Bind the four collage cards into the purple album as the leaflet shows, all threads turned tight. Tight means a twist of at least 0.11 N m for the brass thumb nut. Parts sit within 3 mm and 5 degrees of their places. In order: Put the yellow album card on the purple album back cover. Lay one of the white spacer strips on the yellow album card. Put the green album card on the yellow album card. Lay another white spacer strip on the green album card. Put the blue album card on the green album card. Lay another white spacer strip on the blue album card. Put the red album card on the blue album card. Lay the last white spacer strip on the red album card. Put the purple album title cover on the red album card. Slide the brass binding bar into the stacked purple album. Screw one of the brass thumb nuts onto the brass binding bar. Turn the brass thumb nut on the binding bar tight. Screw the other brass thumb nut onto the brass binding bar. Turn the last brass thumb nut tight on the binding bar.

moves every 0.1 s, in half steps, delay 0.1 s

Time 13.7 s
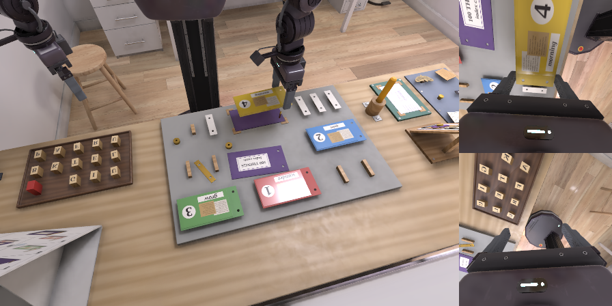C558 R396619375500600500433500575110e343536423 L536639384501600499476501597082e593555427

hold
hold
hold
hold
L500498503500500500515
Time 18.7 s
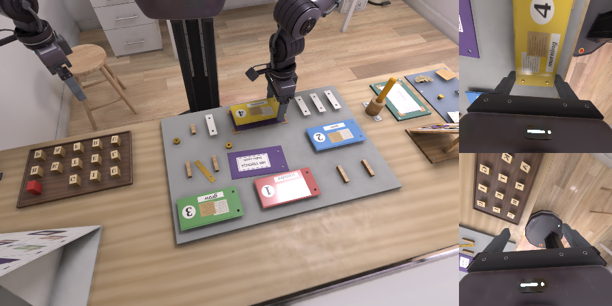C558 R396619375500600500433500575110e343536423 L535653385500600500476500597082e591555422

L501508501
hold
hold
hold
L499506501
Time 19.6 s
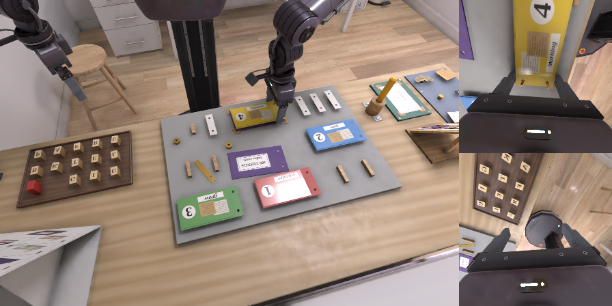C558 R396619375500600500433500575110e343536423 L535656385500600500476500597082e591556421

hold
hold
L500502503
hold
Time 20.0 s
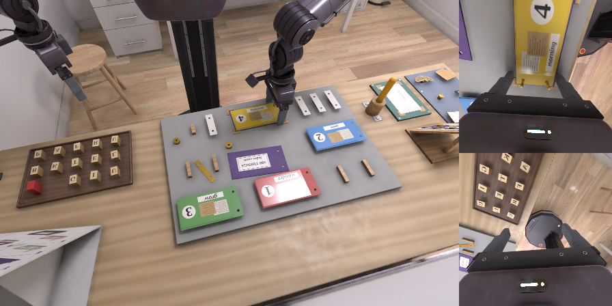C558 R396619375500600500433500575110e343536423 L535657385500600500476500597093e591556420

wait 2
L500488503
L503474503
L513458505
L531452507
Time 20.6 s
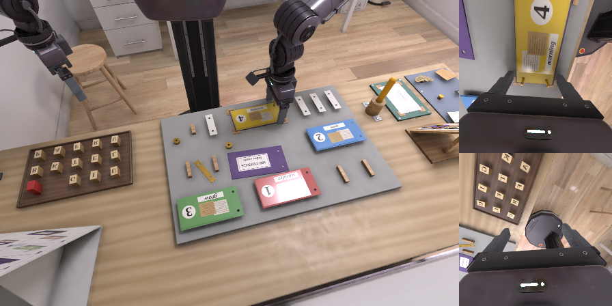C558 R396619375500600501433500575110e343536423 L535655385500600500476500597093e591556422

L574466516
L608486524
L594498523
L560502516e502518552
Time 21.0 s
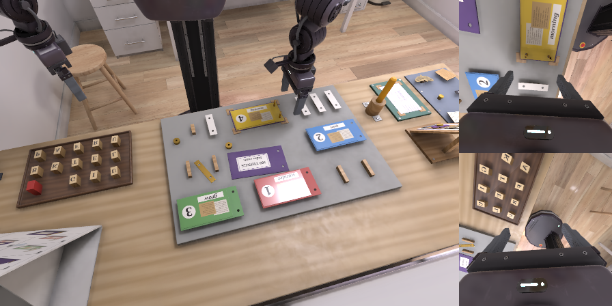C558 R396619376500600500433500575110e343536424 L552648388500600500476500597093e597564446

L529500506501500499500e501500518
L507500502
hold
hold
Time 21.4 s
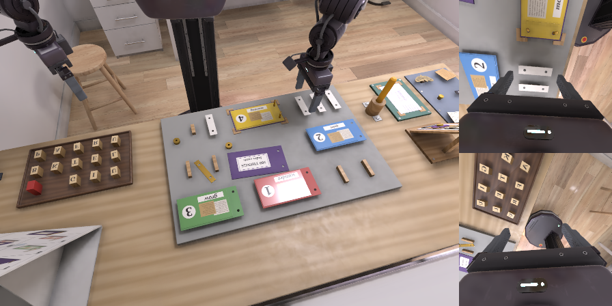C558 R396619375500600501433499575110e343535423 L558648389500600500476500597093e597564449

hold
L500498503
L499502501
L500506500
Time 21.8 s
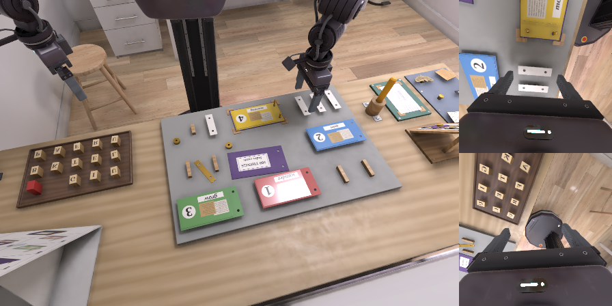C558 R396619375500600500433500575110e343535423 L558648390500600500476500597093e597564449

L500518500
L500530503
L500532503
L499522501
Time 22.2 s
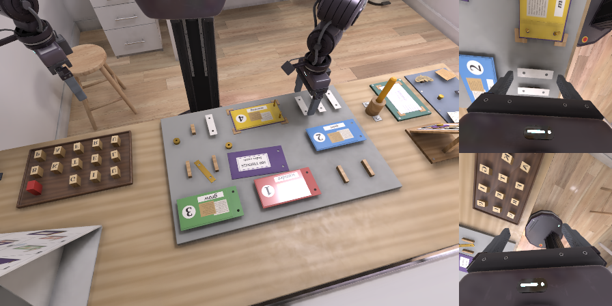C558 R396619375500600500433500575110e343535423 L558652389500600500476500597093e597564448

L500510500499500499485
hold
L499500501
hold
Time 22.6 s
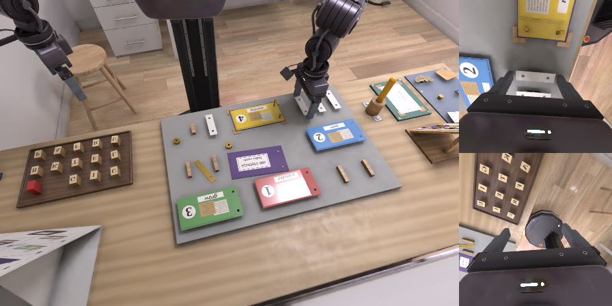C558 R396619375500600500433500575110e343535423 L558656389501600500476500597093e597564447

hold
hold
hold
hold
L500498503499500501495
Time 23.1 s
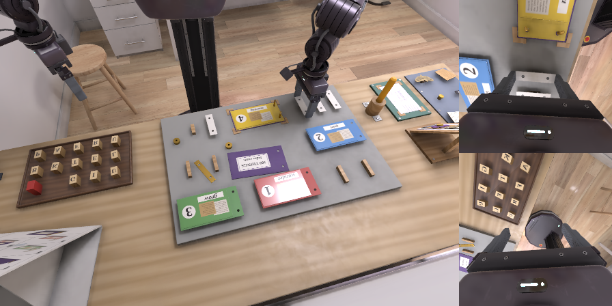C558 R396619375500600500433500575110e343535423 L558656389501600500476500597082e597564447

hold
L499498501500500500500
hold
hold
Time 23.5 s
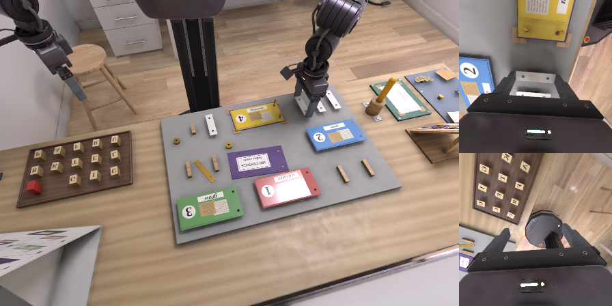C558 R396619375500600500433500575110e343535423 L558656389500600500476500597082e597564447

L500486503
L497472503
L482460501
L461454495
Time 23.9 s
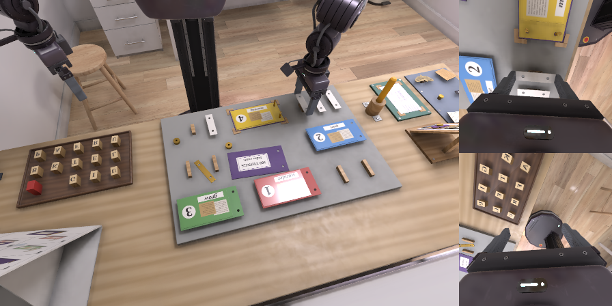C558 R397619376500600500433500575110e343535423 L556650389500600500476500597082e597563447

L428458487
L406468483
L420478486
L451486493
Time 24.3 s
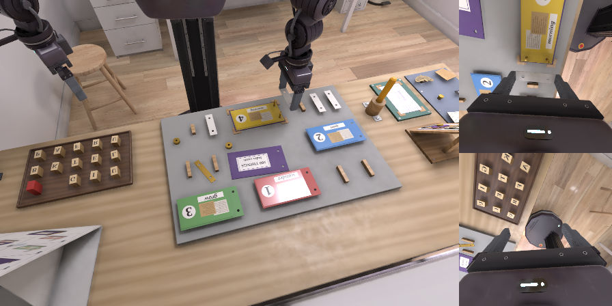C558 R396619375500600500433499575110e343535423 L541644386501600500476500597082e595558434

L479494500
hold
hold
hold
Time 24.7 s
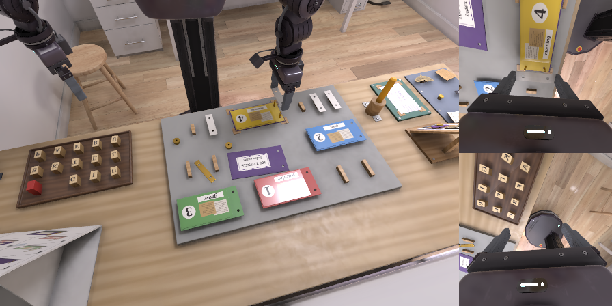C558 R396619376500600500433500575110e343535423 L537642386500600500476500597082e594555428

hold
hold
L501504501
L501512501
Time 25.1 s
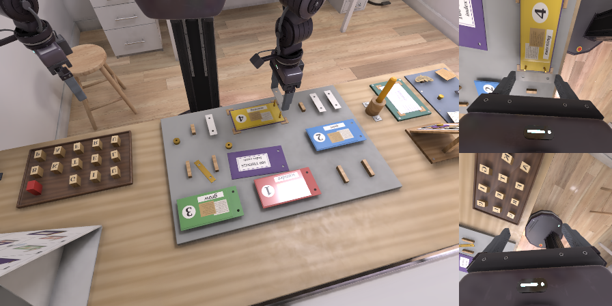C558 R396619375500600500433500575110e343535423 L537643385500600500476500597082e594555428

L501524501
L501534501
L500532500
L499524501
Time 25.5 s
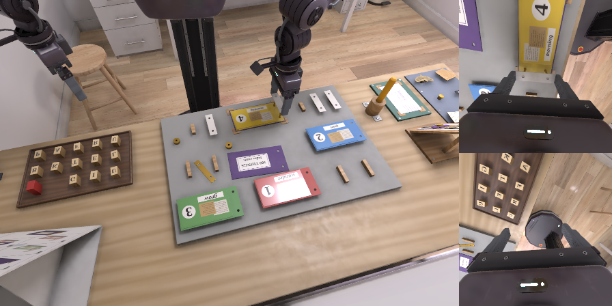C558 R396619375500600500433500575110e343535423 L537649385500600500476500597082e593557426

L500518503
L500516503
L500512503
L500508500
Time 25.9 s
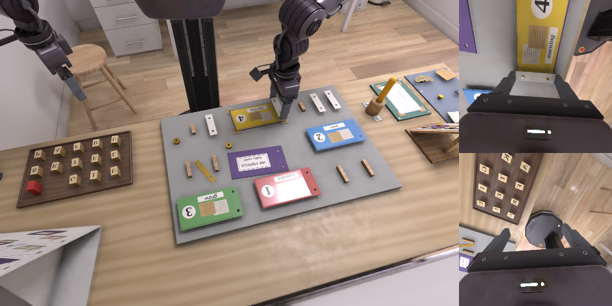C558 R396619375500600500433500575110e343535423 L537653385500600500476500597082e593558425

hold
L500500503
hold
hold
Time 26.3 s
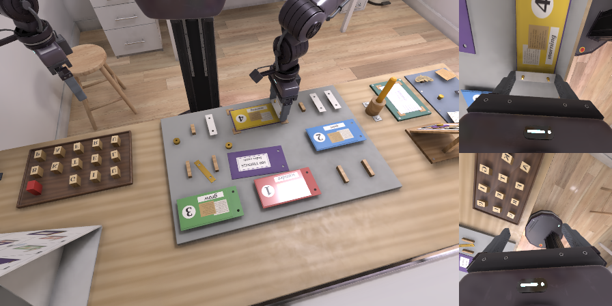C558 R396619375500600500433500575110e343535423 L537654385500600500476500597082e593558425

L501504501
L500510500
L499514501
L500512503500500500510
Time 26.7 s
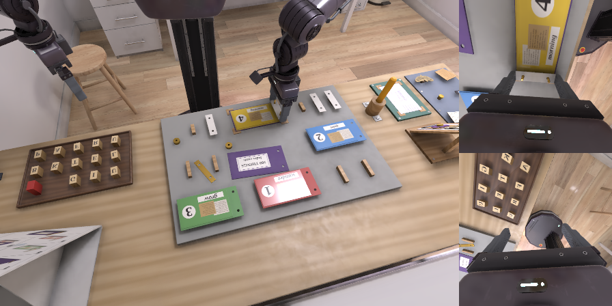C558 R396619375500600500433500575110e343535423 L537656385500600500476500597082e593558424

L500506503
hold
hold
hold
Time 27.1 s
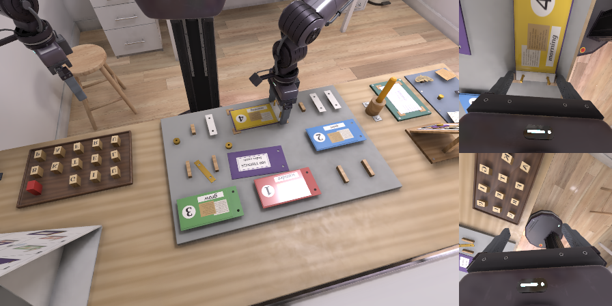C558 R396619375500600500433500575110e343535423 L537657385500600500476500597092e593559424

hold
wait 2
L501486501
L500472500
L495460491
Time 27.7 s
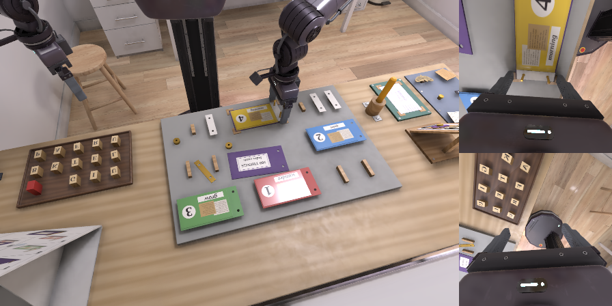C558 R396619375500600500433500575110e343535423 L537654385500600500476500597092e593558425

L487454477
L473468443
L459488413
L450498397
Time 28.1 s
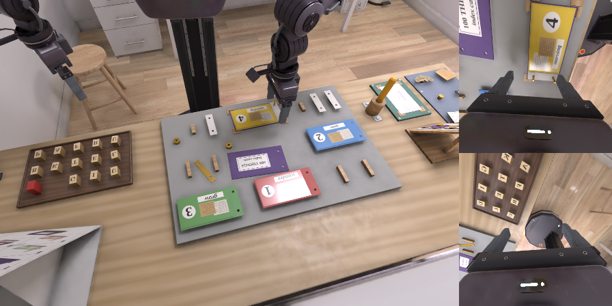C558 R396619376500600500433500575110e343535423 L533648376500600500476500597092e590555419

L448498393e435486405
L448498393e429486413
L448498393e420492418
L447498394e416498425
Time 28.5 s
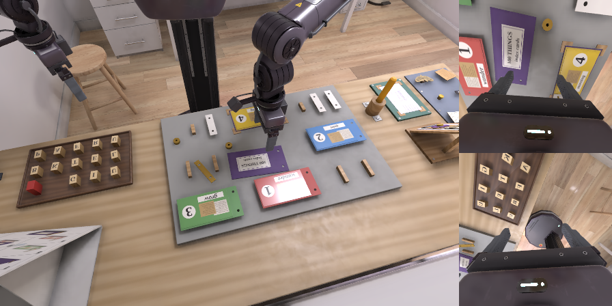C558 R396619375500600500433500575110e343536423 L520648349500600501476499597092e572552394

L448498393e411502432
L450498391
L451500393
L451498396
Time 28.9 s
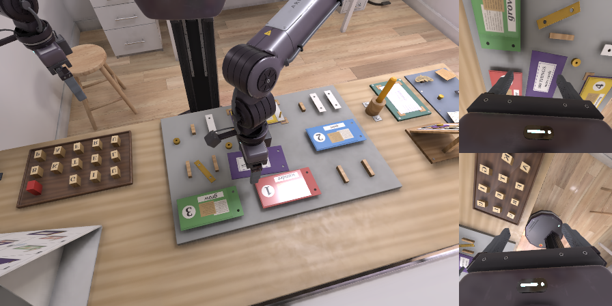C558 R396619375500600500433500575110e343536423 L508648325500600501476499597092e551553380

L455500403e372516460
L468498429e394514475
L482496457e428516487
L498498483e465512494
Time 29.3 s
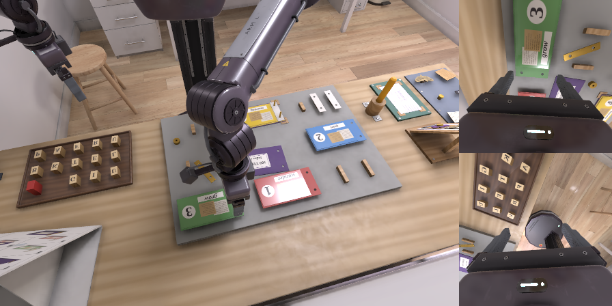C558 R396619375500600500433500575110e342536424 L500648309500600501476499597092e529556374

L504498496
hold
hold
hold
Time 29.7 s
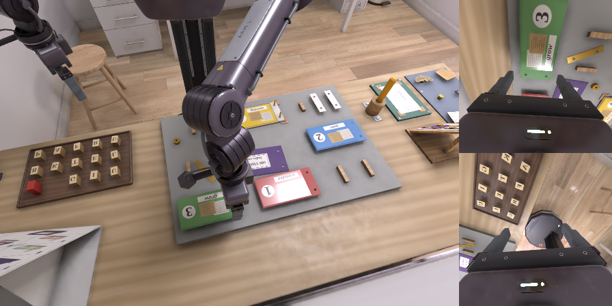C558 R396619375500600500433500574110e343536424 L500648308500600500476500597092e528556374

hold
L504498504
L505498506
hold
